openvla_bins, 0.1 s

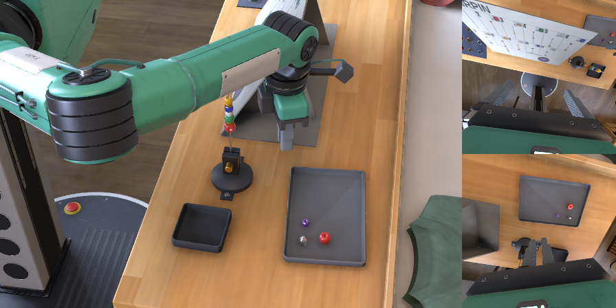R 93 -25 1311, 3 72 70, 18 68 -71, 12. L -6 -390 1380, 3 72 70, -16 69 -70, 110. Camera 1901, -3 -72 -70

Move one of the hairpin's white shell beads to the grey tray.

136 141 135 128 128 128 21 128 128 128 128 128 128 255
